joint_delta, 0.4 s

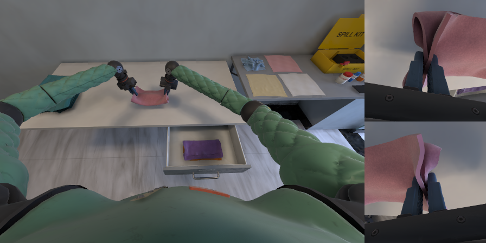R joints 54 14 -65 81 61 -82 58, 818 117 907, 1 27 -96, -2 -96 -27, 9. L joints 59 52 -74 88 86 -73 29, 814 337 906, -2 -28 -96, -5 -96 28, 8. Torso joints 834. Base. Head 0 56. Camera 138 5 1580, 55 0 -84, 0 -100 0

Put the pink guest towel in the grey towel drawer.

R489543498555508498511496 L494497496542480504547497 T499 B500500500 E500500
